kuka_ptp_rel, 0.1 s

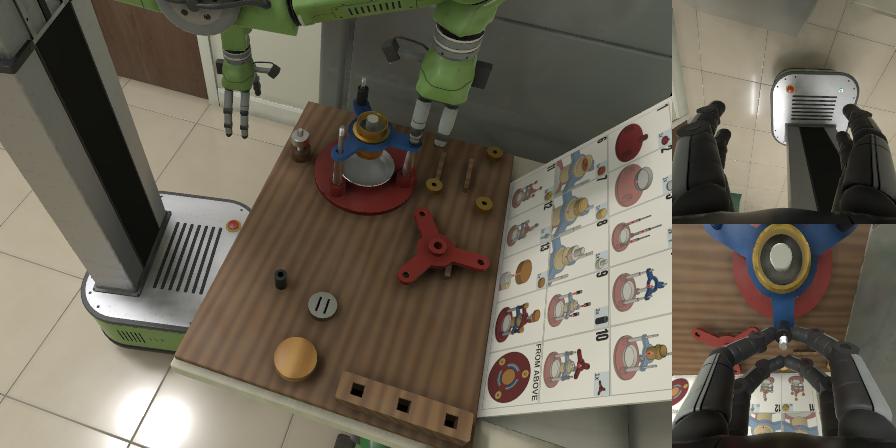R joints -3 13 53 39 132 132 56, 590 -167 1002, 0 0 -100, 19 98 0, 11, tips 18 -13 146, 18 14 145, -18 6 143, -18 -6 143. L joints -16 -30 1 95 158 79 -96, 208 161 696, 0 0 -100, 0 -100 0, 126, tips 18 74 147, 18 -74 147, -18 -74 147, -18 74 147. Torso joints 827. Base. Camera 483 -732 1526, -2 58 -81, 99 11 6

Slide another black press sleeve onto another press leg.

R: GRIP(0.0)
R: SET_thumb({thumb_x 0.0, thumb_y -3.2, thumb_z 1.6})
R: SET_index({index_x -0.5, index_y 4.1, index_z 2.1})
R: SET_middle({middle_x 0.0, middle_y 1.8, middle_z 1.0})
R: SET_ring({ring_x 0.0, ring_y -2.4, ring_z 1.3})
